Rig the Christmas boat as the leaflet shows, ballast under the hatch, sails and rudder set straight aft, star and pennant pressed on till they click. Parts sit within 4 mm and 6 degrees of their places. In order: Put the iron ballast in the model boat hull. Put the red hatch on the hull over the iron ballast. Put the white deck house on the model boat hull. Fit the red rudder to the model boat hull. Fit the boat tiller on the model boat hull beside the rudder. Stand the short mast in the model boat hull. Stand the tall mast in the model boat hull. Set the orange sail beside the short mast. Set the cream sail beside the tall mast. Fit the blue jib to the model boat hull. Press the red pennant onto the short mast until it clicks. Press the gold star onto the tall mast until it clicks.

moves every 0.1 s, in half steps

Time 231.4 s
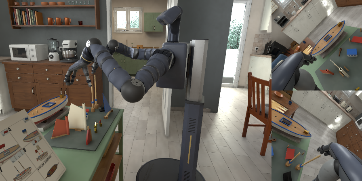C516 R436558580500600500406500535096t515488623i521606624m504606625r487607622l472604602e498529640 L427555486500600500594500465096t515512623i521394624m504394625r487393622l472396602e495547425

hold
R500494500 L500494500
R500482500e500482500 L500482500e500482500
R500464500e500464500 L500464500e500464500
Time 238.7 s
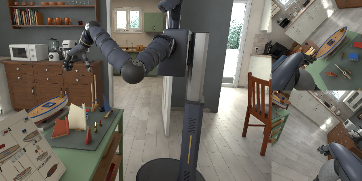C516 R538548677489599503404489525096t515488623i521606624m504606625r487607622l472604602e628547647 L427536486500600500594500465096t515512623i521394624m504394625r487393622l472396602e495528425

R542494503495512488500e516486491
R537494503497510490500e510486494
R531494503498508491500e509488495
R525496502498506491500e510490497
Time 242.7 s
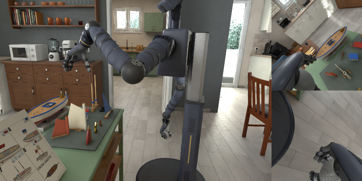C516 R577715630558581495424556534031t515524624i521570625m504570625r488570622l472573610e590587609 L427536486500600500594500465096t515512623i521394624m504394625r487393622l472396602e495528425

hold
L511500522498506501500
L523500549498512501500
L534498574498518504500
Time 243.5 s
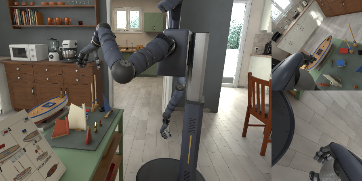C516 R577715630558581495424556534031t515524624i521570625m504570625r488570622l472573610e590587609 L438536510496600498584502445096t515512623i521394624m504394625r487393622l472396602e484531434

L546500597497526505500
L547500599497524505500
L546500600498524504500
L544500599498526504500e442496580
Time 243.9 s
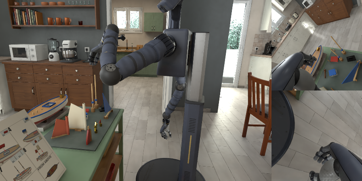C516 R577715630558581495424556534031t515524624i521570625m504570625r488570622l472573610e590587609 L448536532491600497572504431096t515512623i521394624m504394625r487393622l472396602e470536451

L543500597497526503500e447484577
L544498592498526504500e453476571
L540500584498522504500e460482571
L530500563500516503500
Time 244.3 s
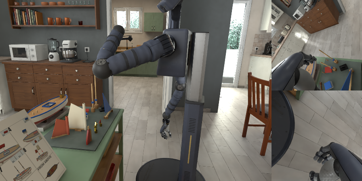C516 R577715630558581495424556534031t515524624i521570625m504570625r488570622l472573610e590587609 L457536551487599496558504419096t515512623i521394624m504394625r487393622l472396602e459532467

L521500543500512500500
L510500521
L502500506500502500500
hold
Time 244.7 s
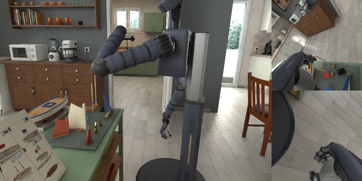C516 R577715630558581495424556534031t515524624i521570625m504570625r488570622l472573610e590587609 L459536557487599496554504416096t515512623i521394624m504394625r487393622l472396602e457532474

hold
hold
Li499500500m500507500r500502500
Li497500500m500533494r500520501l501508504
Li495500500m501555473r501551487l503537506
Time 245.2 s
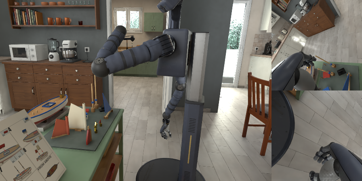C516 R577715630558581495424556534031t515524624i521570625m504570625r488570622l472573610e590587609 L459536557487599496554504416092t515512623i519394624m504416623r487406623l472401605e457532474

Li495500500m502551457r502562458l507561486
Lm502528461r502542447l506553460
Lr502515462l505527456
Lm500503492l501504474
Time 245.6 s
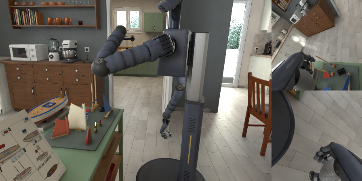C516 R577715630558581495424556534031t515524624i521570625m504570625r488570622l472573610e590587609 L459536557487599496554504416072t515512623i515395624m506456579r490460570l479462567e457532474

Lm500500494l500500491
Lr500500498
Lr500500498l500500498
Lr500500498l500500498
B500500502
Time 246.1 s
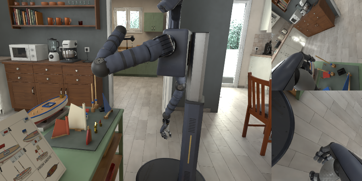C516 R577715630558581495424556534031t515524624i521570625m504570625r488570622l472573610e590587609 L459536557487599496554504416072t515512623i515395624m506456574r490460567l479461562e457532474

Ll500500498 B500500510
B500500523
B500500536
R497498500 L500500497 B500500547
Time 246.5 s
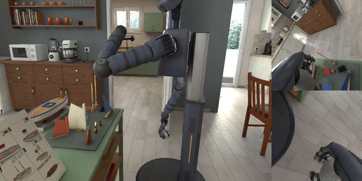C516 R572715630558581498422556529031t515524624i521570625m504570625r488570622l472573610e586587610 L459536551487599495559504419072t515512623i515395624m506456574r490460567l479461560e461532467

L500500497 B500500556
L500500497 B500500564
B500500571
B500500576
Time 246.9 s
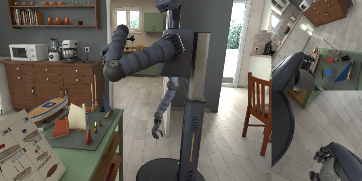C516 R555715629557581509418556515031t515524624i521570625m504570625r488570622l472573610e574587612 L459536530488599493572504431072t515512623i515395624m506456574r490460567l479461560e477532448

L502500499 B500500578
B500500578
B500500576
B500500572
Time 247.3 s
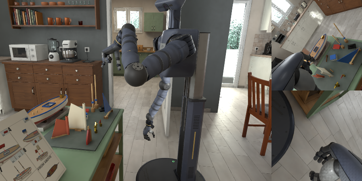C516 R536715624554581522417556496031t515524624i521570625m504570625r488570622l472573610e558587611 L465537505490599491586504450072t515512623i515395624m506456574r490460567l479461560e502532430

B500500566
B500500558
B500500548
B500500538
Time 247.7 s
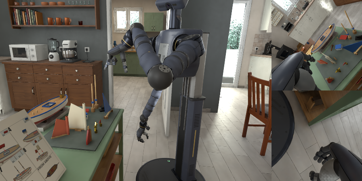C516 R522715617549581531419556481031t515524624i521570625m504570625r488570622l472573610e546587608 L473537487492599489594504466072t515512623i515395624m506456574r490460567l479461560e523532420

B500500526
L498500504 B500500513
R501500502 B504500497
B514500479
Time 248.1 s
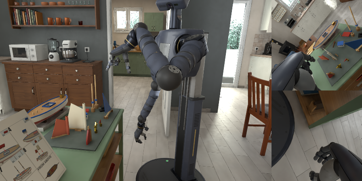C516 R519715615547581534420556477031t515524624i521570625m504570625r488570622l472573610e542587607 L476536483492599489595504470072t515512623i515395624m506456574r490460567l479461560e527532418

R501502502 L496500501 B526499460
B535498447
L487504500 B538498443
B536498448
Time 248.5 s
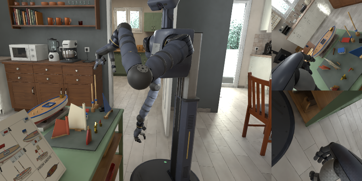C516 R516715617552581527418556489031t515524624i521570625m504570625r488570622l472573610e539587607 L454537493491599490590504457072t515512623i515395624m506456574r490460567l479461560e497532421

B528499459
L508496501 B515499477
L509496498
L510496497
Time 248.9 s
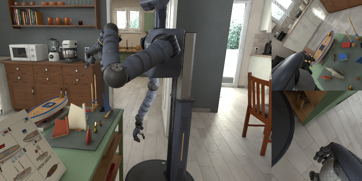C516 R515715619554581522417556495031t515524624i521570625m504570625r488570622l472573610e537587606 L443537501491599490586503450072t515512623i515395624m506456574r490460567l479461560e480532425

hold
hold
R497500500
hold
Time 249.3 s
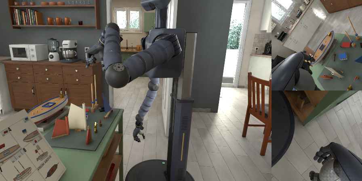C516 R515715619554581522417556495031t515524624i521570625m504570625r488570622l472573610e537587606 L444536500490599491587504450072t515512623i515395624m506456574r490460567l479461560e481532425

hold
hold
hold
hold
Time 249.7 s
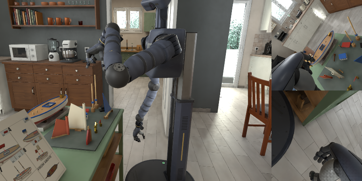C516 R515715619554581522417556495031t515524624i521570625m504570625r488570622l472573610e537587606 L444536500490599491587504450072t515512623i515395624m506456574r490460567l479461560e481532425

hold
hold
hold
hold
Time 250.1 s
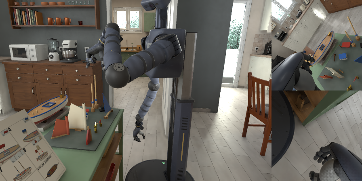C516 R515715619554581522417556495031t515524624i521570625m504570625r488570622l472573610e537587606 L444536500490599491586504450072t515512623i515395624m506456574r490460567l479461560e481532425

hold
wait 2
L499500527498506501500t500498500i500504501
L498500557498514501500t500490502i500516502e465484533
L494500586496520501500t500487501i500517501e448470550
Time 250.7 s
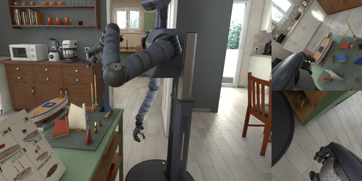C516 R515715619554581522417556495031t515524624i521570625m504570625r488570622l472573610e537587606 L444536506489599490584504446065t515509624i515401625m506456574r490460567l479461560e477531429

L493500603494524502500t500485501i500513501e440474569
L495500612495526504500t500489500i500511500
L496500613495528504500t500489500i500512500
L495502612495528504500t500488500i500510500
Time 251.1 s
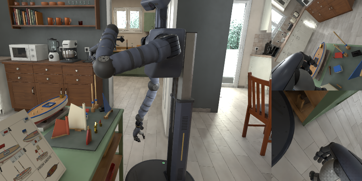C516 R515715619554581522417556495031t515524624i521570625m504570625r488570622l472573610e537587606 L443537529485598488572503431040t515493625i515419626m506456574r490460567l479461560e465527446

L495504612495526504500t500489500i500512500e464504596
L495520609497526503500t500490500i500512500
L495540602497524503500t500491500i500506500
L494562586498520504500t500491500i500505500
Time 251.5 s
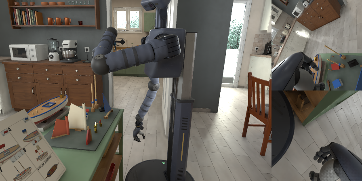C516 R515715619554581522417556495031t515524624i521570625m504570625r488570622l472573610e537587606 L442541552481597488558501418020t515480625i515432626m506456574r490460567l479461560e459528465

L497582568498518504500t500497499i500507499r500499499
L499598548498514501500t501485496i502519494m500500498r500500498l500499498
L499606535500508500500t500498499i500503499m500500501r500500499l500499500
L498612528501506502500t501487497i502509497m500500499r500500498l500499499
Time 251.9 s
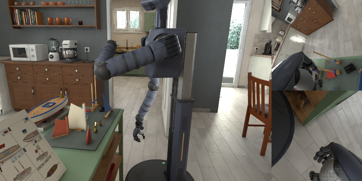C516 R515715619554581522417556495031t515524624i521570625m504570625r488570622l472573610e537587606 L441560564479597488549500413002t516468622i517445622m506456573r490460565l478461559e461537472

L498612525501506502500t499504502i498489503m500500501r500500501l501500501
L498610525500506500500i499492502
L499610527498508501500
L499610527500508503500e522542513
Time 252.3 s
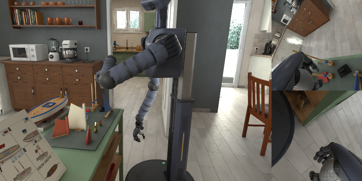C516 R515715619554581522417556495031t515524624i521570625m504570625r488570622l472573610e537587606 L440584570478597488545499411010t515471624i515436625m506456574r490460566l479461560e466548474

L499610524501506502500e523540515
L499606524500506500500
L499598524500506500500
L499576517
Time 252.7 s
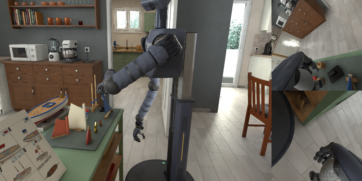C516 R515715619554581522417556495031t515524624i521570625m504570625r488570622l472573610e537587606 L440606576477597488540499409011t515472624i515435625m506456574r490460566l479461560e471556479

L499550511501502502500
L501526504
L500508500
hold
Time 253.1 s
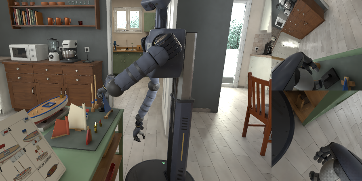C516 R515715619554581522417556495031t515524624i521570625m504570625r488570622l472573610e537587606 L440613577476596489539499408011t515472624i515435625m506456574r490460566l479461560e473559481

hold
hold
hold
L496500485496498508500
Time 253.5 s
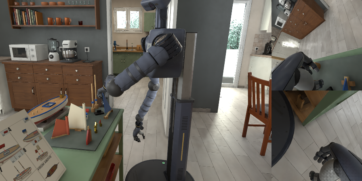C516 R515715619554581522417556495031t515524624i521570625m504570625r488570622l472573610e537587606 L440613577476596489540500408011t515472624i515435625m506456574r490460566l479461560e473559481

L491500468491496518500
L488502452489494525500
L486502446488492526500
L488502455490494522500e502502475
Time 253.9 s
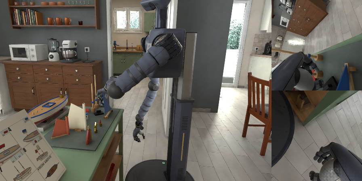C516 R515715619554581522417556495031t515524624i521570625m504570625r488570622l472573610e537587606 L437613568462591481544500410011t515472624i515435625m506456574r490460566l479461560e474560475

L491502471493496516500e500498484
L494500484495498510500
hold
hold
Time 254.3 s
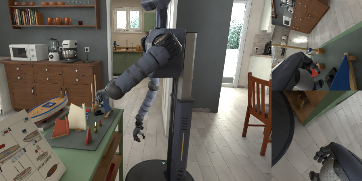C516 R515715619554581522417556495031t515524624i521570625m504570625r488570622l472573610e537587606 L436613564455586477545500411011t515472624i515435625m506456574r490460566l479461560e474560473

hold
L500480500
L500462500
L500458500
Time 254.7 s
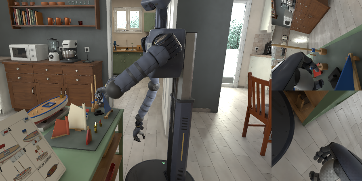C516 R515715619554581522417556495031t515524624i521570625m504570625r488570622l472573610e537587606 L436608564455587477545500411011t515472624i515435625m506456574r490460566l479461560e473559473

L500466500
L500480500
hold
L500500500
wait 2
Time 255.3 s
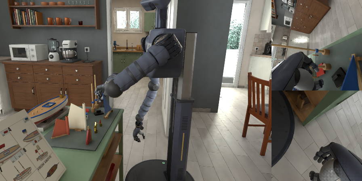C516 R515715619554581522417556495031t515524624i521570625m504570625r488570622l472573610e537587606 L436605564455587477545500411011t515472624i515435625m506456574r490460566l479461560e472557473

B500500493
B500500479
B500500464
R501500502 B500500451
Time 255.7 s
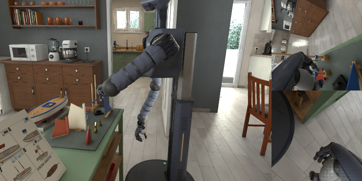C516 R521715621555581518417556501031t515524624i521570625m504570625r488570622l472573610e541587607 L438605572454587481538500408011t515472624i515435625m506456574r490460566l479461560e469557477

L500500503 B500500440
R503500500 B500500432
L501498502 B499500428
B499500426
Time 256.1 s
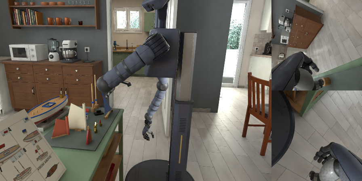C516 R539715625558581507419556518031t515524624i521570625m504570625r488570622l472573610e554587607 L447605593451587490519500402011t515472624i515435625m506456574r490460566l479461560e458557493

B499500427
B499500432
B499500440
B499500451
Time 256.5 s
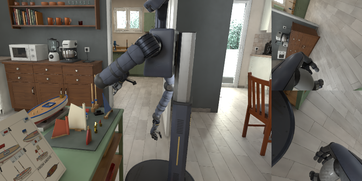C516 R556715625558581495424556533031t515524624i521570625m504570625r488570622l472573610e568587604 L460605612450587500500500400011t515472624i515435625m506456574r490460566l479461560e451557512

B499500464
B500500478
R498500501 L499500498
L497502497
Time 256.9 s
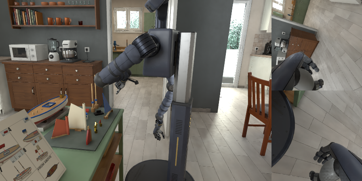C516 R560715624557581492426556538031t515524624i521570625m504570625r488570622l472573610e573587602 L464605617450586503494500400011t515472624i515435625m506456574r490460566l479461560e450557520

hold
hold
R500500500
hold
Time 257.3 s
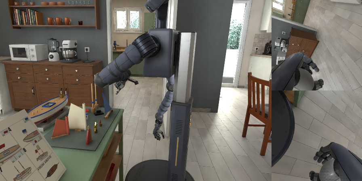C516 R560715624558581492426556537031t515524624i521570625m504570625r488570622l472573610e573587603 L464605616450587503494500400011t515472624i515435625m506456574r490460566l479461560e450557519

hold
hold
L494478490502498496500
L488456476502494490500
L480434464502490487500
